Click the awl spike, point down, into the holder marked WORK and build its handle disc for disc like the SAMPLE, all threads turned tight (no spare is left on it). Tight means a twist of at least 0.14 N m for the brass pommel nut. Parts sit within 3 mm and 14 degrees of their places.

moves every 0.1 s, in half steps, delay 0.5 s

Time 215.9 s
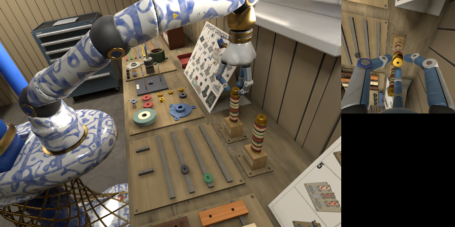C537 R540584385500600500600500493033t500475647i521512646m479512647e461530370

R500500500500390500500
R500500502500388500500
R498500500500388498500
R500500500502388499500
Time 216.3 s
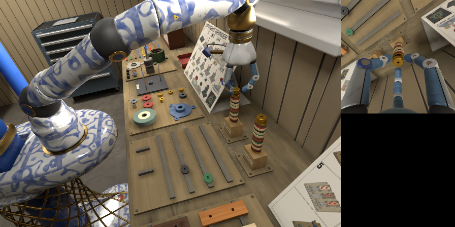C537 R540584385500600500571500570033t500475647i521512646m479512647e461531369

R500498498502390500500
R500500500500390500500
R500500500500388498500e502510490
R500498500500392498500
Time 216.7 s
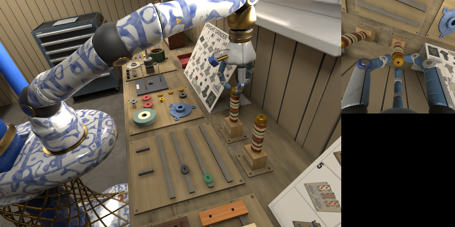C537 R540584385500600500495500600033t500475647i521512646m479512647e462533368

R500500500500412500500
R500500502500436500500
R500500500500466500500
hold
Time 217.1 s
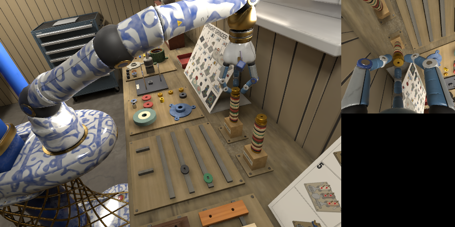C537 R540584385500600500422500563033t500475647i521512646m479512647e462534367

hold
Rt500503500i498499500m502499500
Rt500505500i496498500m504498500
Rt500505500m504498500
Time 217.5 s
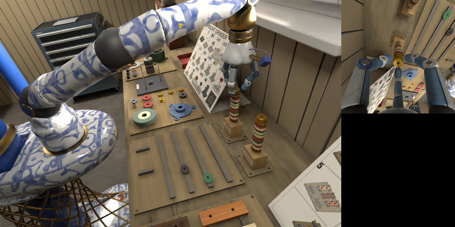C537 R540584385500600500400500500033t500475647i521512646m479512647e463536366

R499500498t500504500i496498500m504498500
Rt500503499i497498499m503498499
Rt500506497i492495496m508495496
R500498500t500508497i492495496m510495496
Rt500506497i493496497m508496496
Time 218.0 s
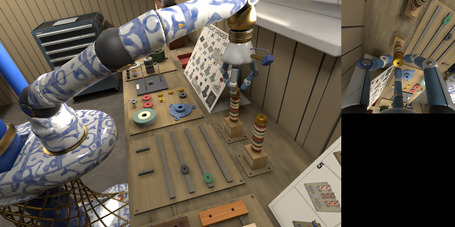C537 R540584385500600500400500496031t500477647i520512646m479512647e463536366

Rt500507497i493496496m509495495
Rt500508496i491495495m511494494
hold
Rm511495495
R500498500500502500500
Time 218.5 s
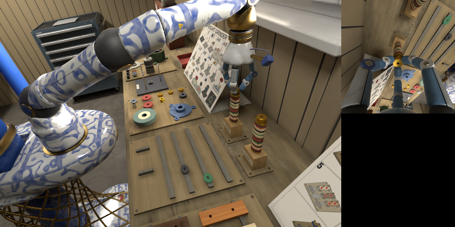C537 R540584385500600500400500496020t500483646i515509645m483509646e463536366

R500498500500522500500
R498498500500548498500
R498498500500578500500i490494496m511493495
R500498498500600500500i490495495
R500498500498608500500t500509496i488495494m512491493e500496502
R498498500500610500500t500510496i486494493m513490493
R500500498500612502500t500511495i485493492m513489492
R500500500500612502500
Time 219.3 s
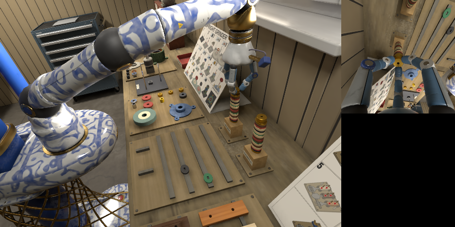C537 R540584385500600500401500514020t500483646i515508645m484510646e462535365

R500500500500610500500i485493492
R500500498500610500500
R500500500498612501500e499500504
R500500500498612501500
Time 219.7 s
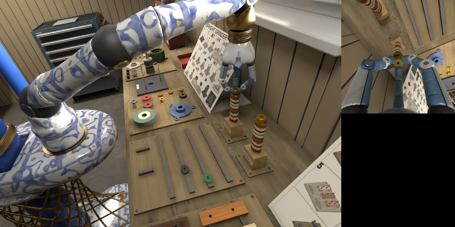C537 R540584385501600500432501574019t500483646i516508645m485510646e462534366

R500500498500612500500
R500500498500610500500
R500500498500610500500
R500500498500612500500i484494492m513489492
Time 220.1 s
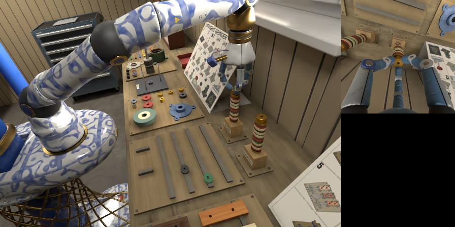C537 R540584385500600500521500598019t500484645i515508645m485510646e461532368

R500500498500612502500
R500502498500612502500
R500502498498610500500e499494504
R500500498498610500500
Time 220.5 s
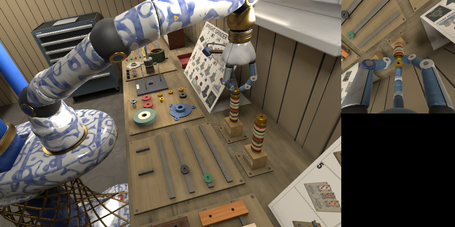C537 R540584385500600500587500550019t500483646i515508645m485510646e461531369

R501500496500610500500
R500500498500612502500
R499502498498612501500i485495492m512489492
R499502498498612501500e497494503
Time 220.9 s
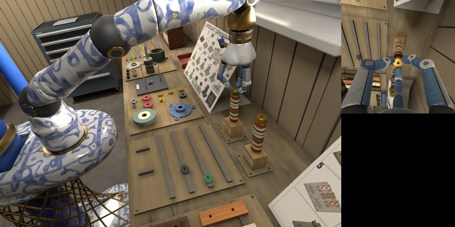C537 R540584385499600501595501468019t500483646i515508645m485509646e461529372

R499500498498612500500
R499502498500610500500
R499502498500610500500
R499502498498606501500
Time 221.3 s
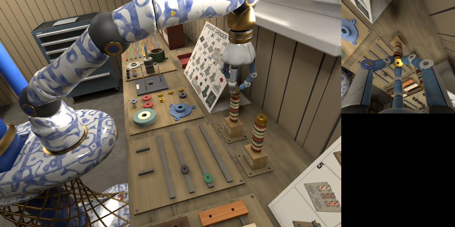C537 R540584385500600501539501408019t500483646i515508645m485509646e460528373

R498500500498588501500i487495494m514491492
R500500500500564500500
R500500500500534500500
Rt500510496i489496495m512492494
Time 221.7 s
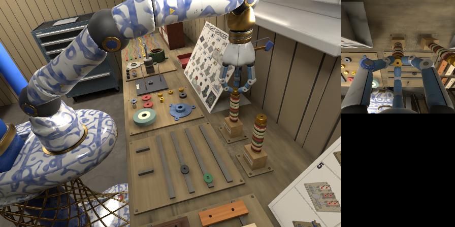C537 R540584385500600501457501410019t500482646i514508645m484508646e460527375

Rt500508497i492497497m509493495
hold
Rt500506497i494498497m507495496
Rt500502499i497499499m503498499
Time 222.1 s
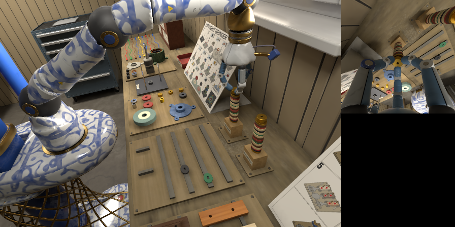C537 R540584385501600500411501455019t500482646i514509645m484508646e459526377

R498500500500496500500t500499500i500500499m499500500
R498498500500478500500t500499500i501501500m499500500
R500498500500452500500t500498500i501501500m499501500e502508490
R500500500500422500500t500498500i502501500m498502500
R500500500502400500500t500497500i503501500m498502500
R500500500502392500500
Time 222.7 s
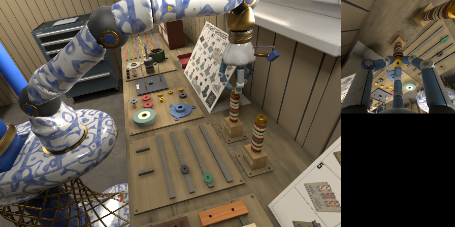C537 R540584385500600500409500459020t500482646i515509645m483509646e459526377

R500500500502390499500t500498500i503501501
R500498500500388498500i503501501m499501500
R500498500500388500500t500499500i502501501m499501500
R500500500500390500500t500499500e505510487
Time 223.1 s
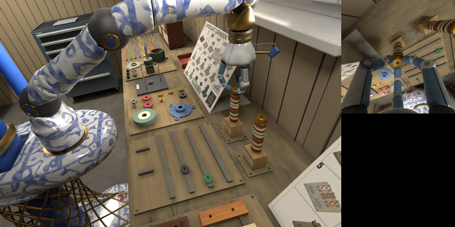C537 R540584385500600500429500430024t500479646i516510645m481510646e459527376

R500500500502390500500i501501500
R499500498502388500500m500501500
R500500500500390498500
R500500502500390498500
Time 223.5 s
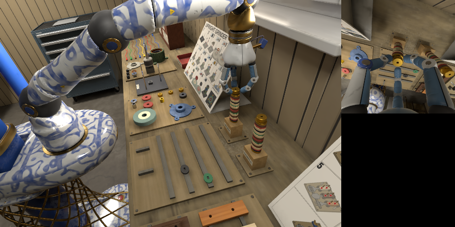C537 R540584385500600500504500400030t500477646i519511646m480511646e460528374

R500498500502388500500
R500500500502388500500
R500500500500390500500
R498500500500388500500e504510491
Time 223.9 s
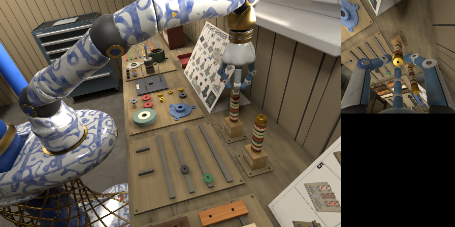C537 R540584385500600500577500436032t500476646i520512646m479512646e461529372

R500500500500390500500
R500498500500388498500
R500498500500388498500
R500500500500390500500
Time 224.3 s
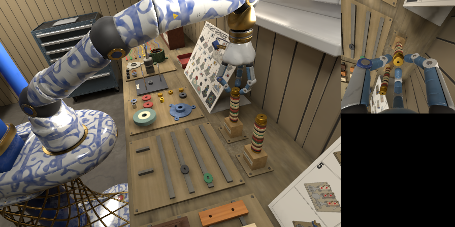C537 R540584385500600500599500515032t500476646i521512646m479512646e461530370

R500502500500390500500
R500500500500390500500e504510491
R500498500500388500500
R500500500502388500500
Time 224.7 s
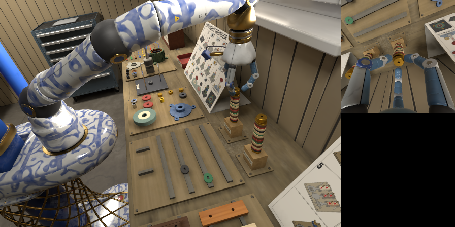C537 R540584385500600500555500584032t500476646i521512646m479512646e461531368

R500500500502388500500
R500498500500390498500
R500498500500394498500
R500498500500412500500e501510494
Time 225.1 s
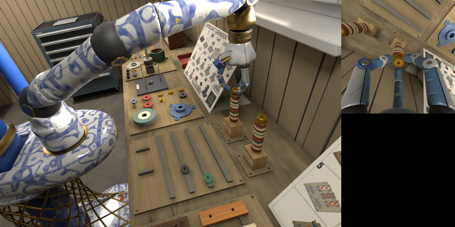C537 R540584385500600499474501597032t500476646i521512646m479512646e462533367

R500500500500438500500
R500502500500468500500
R498500500500490500500
hold
